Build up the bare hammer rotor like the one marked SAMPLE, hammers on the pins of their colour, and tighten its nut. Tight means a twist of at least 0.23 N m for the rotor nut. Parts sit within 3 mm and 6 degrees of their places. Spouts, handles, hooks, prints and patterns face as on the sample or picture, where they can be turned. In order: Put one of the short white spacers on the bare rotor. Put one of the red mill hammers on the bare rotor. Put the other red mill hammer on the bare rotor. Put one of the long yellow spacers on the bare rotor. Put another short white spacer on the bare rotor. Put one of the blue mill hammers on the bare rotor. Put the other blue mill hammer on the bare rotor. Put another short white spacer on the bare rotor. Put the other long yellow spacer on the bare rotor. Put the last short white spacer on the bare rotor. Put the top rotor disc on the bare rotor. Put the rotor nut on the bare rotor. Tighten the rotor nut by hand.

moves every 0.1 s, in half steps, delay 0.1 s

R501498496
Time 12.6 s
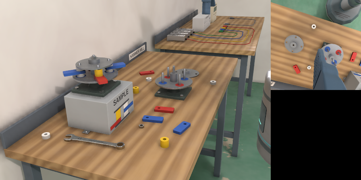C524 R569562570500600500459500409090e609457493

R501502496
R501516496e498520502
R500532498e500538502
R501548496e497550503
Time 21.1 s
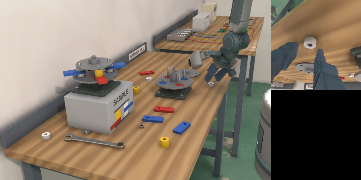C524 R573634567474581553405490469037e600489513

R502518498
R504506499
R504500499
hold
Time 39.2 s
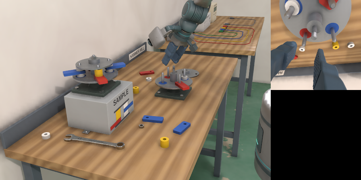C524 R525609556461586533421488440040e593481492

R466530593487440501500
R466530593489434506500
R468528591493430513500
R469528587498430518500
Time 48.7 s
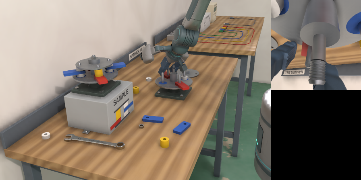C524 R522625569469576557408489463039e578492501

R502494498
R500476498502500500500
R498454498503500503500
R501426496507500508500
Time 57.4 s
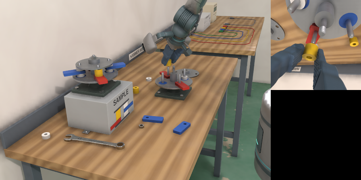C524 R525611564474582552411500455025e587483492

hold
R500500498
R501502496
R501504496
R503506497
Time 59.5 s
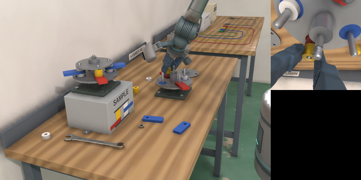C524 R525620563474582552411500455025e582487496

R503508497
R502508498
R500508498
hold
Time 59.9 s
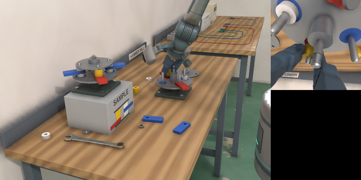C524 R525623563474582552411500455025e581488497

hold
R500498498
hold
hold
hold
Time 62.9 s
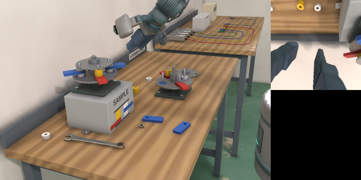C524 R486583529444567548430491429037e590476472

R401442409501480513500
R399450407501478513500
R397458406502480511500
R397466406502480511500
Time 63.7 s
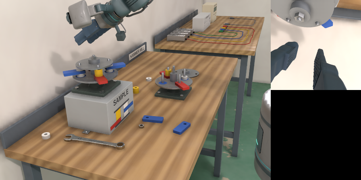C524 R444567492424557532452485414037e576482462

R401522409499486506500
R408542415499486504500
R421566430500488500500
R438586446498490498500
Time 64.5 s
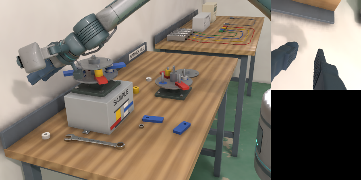C524 R413589464421558520465484408037e547507453

R504636501501498486500
R506628501501500486500
R506600501500500490500
R506568501
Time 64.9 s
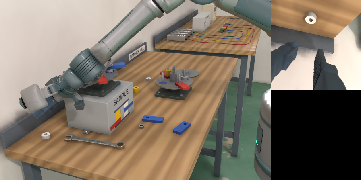C524 R412621463429567520464489407037e538523453

R506532501
R506510501498500500500
hold
hold
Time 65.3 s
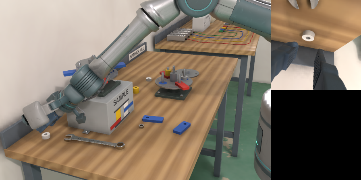C524 R413631463430569520464490407037e535528453

R504498501
hold
hold
R507496504
hold
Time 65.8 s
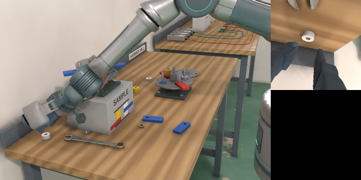C524 R413631463430569519464489407037e535529453

hold
hold
R501514506
R497530512
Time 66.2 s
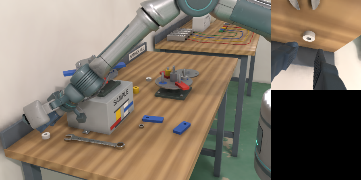C524 R413631464430569519464489407037e535528453

R497538512
R501532506
R505518505
R507506506
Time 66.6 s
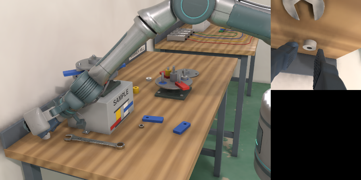C524 R412638465431569519464489407037e533534454

hold
R506498501
hold
R504498501502500500476
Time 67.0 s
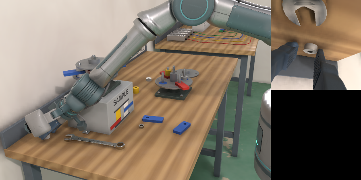C524 R412639466430569519464489407037e533534454

hold
hold
hold
hold
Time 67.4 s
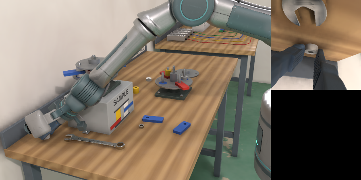C524 R412639466430569520464490407023e533534454

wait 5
R506496501
hold
hold
hold
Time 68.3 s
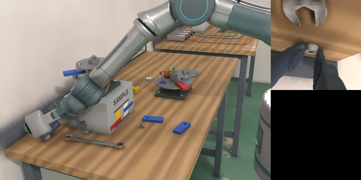C524 R412639466430569520464490407023e533534454

R506476501
R508450502500500502500
R515412499499502504500
R521386498499504506500
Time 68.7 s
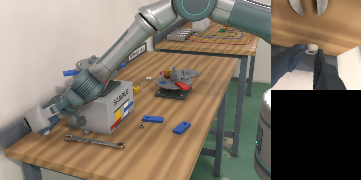C524 R412635466430569520464490407023e534531454

R524368495496508509500
R527366498496512511500
R529366498493518513500
R536366502493522513500
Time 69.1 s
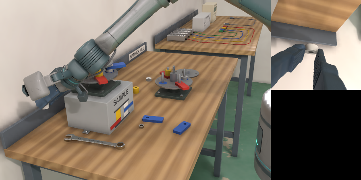C524 R416607465427564523459485410023e543514453

R551374509492524510500
R569386521492526509500
R591408534490530506500
R608430542491532502500
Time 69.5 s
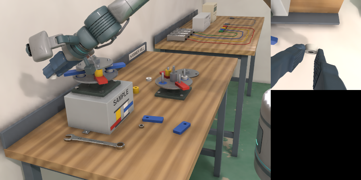C524 R427583468427560532446476420023e556498452

R621452546490532498500
R626470552491534494500
R629486556493536492500
R631496559495536493500
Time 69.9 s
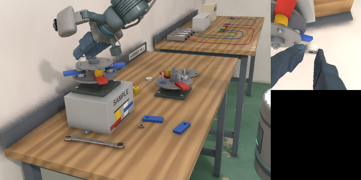C524 R448574475434562542431472433023e573484453

R632502561495536493500
R631506565495538493500
R626512570496540491500
R621520577498542491500
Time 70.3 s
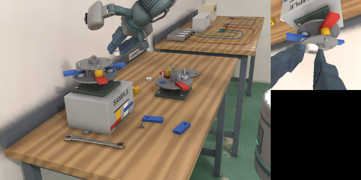C524 R477574489450567555414473456023e587477455

R614530586498546491500
R607538593500548492500
R593548600500550490500
R582554604501552488500
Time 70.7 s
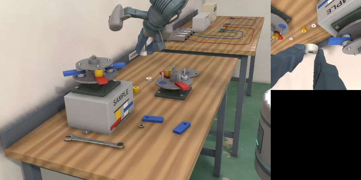C524 R499580505473570566404477485023e592474458

R567564608503552488500
R556568610502552490500
R546572610504548491500
R542574609502542490500
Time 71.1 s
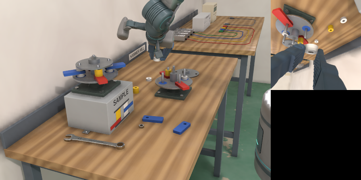C524 R511591524499571571403483516023e580480465

R537574602502534492500
R532566591501528494500
R523550564501518496500
R514534538
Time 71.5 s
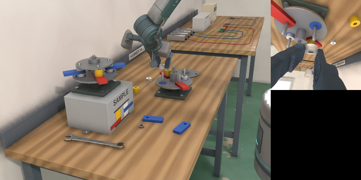C524 R519607546523569568410489542023e567491478

R507516516
R503504505
hold
hold
hold
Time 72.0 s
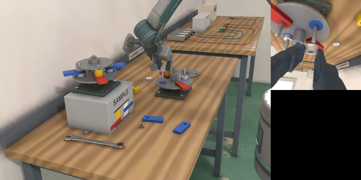C524 R520611549524569568410489543023e564494482

hold
R498500498
hold
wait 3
R500498498502502500500
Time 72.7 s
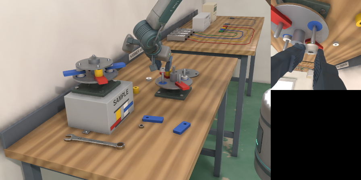C524 R520611549524569568410489543023e564495482

R498502500504502501500
R498504500504500501500
R502504500
R502504498
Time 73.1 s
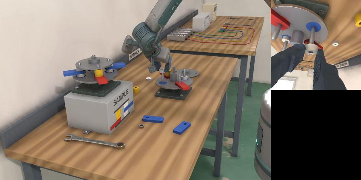C524 R519612549525568569411488543023e562496482

R502506498
R502508498
R502508500
R502510500
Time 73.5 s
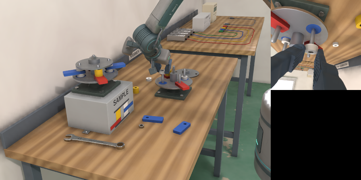C524 R520613549524568569411488543023e562496482

R500508500
R502508498
R500508498
R502510498
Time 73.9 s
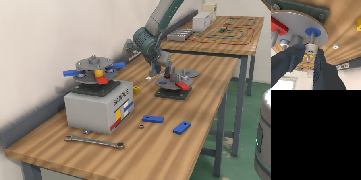C524 R520616549524568569411488543023e560498482

R500508500
R502508500
R502508500
R500510498
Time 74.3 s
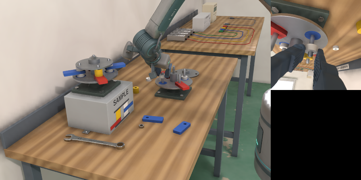C524 R520618549524568569411488543023e559499483

R500510498
R500508498
R500508500
R500508500
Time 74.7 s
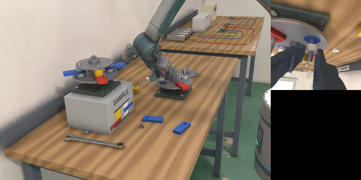C524 R520620549525568569411488543023e558500483

R500508500
R500508500
R500508500
R500508500
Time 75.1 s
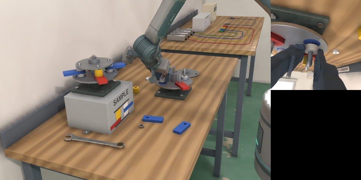C524 R520623549525568569411488543023e557502484

R500508500
hold
hold
hold
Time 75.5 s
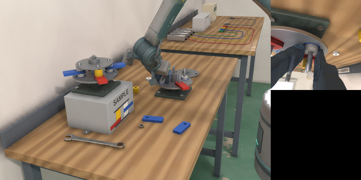C524 R520624549524568569411488543023e556503484

R502498500
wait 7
R502498500500500500513
hold
hold
R502498498
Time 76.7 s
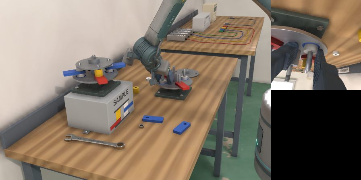C524 R519624549525568569411488543036e556503484

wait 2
R500494498
R500476498502500502500
R499450496503496503500
R495420485509478504500
R492404472515460505504
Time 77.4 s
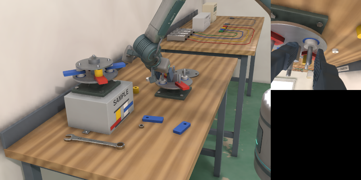C524 R519620549523568570410487542036e558500483

R489410457517446506500
R483434445516438503500
R479460436512434501500
R477476427509432498500
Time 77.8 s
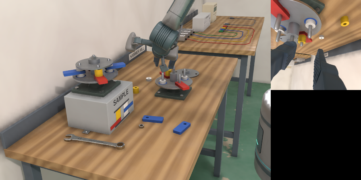C524 R516603541494560580402481507040e572486473

R479488418505432497500
R478498411501432496500
R479512409497432493500
R477526407494434490500
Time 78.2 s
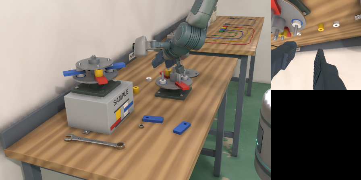C524 R511600525459557571410484460040e582479468

R479540408490434488500
R481552410489434483500
R486564415488434479500
R487574417489438477500
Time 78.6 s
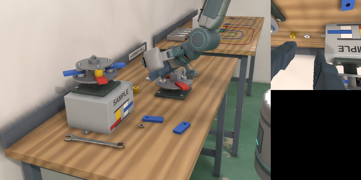C524 R507608506437565543436487424040e584479469

R488584422491444476500
R489586426493454476500
R493572447494470482500
R496548471
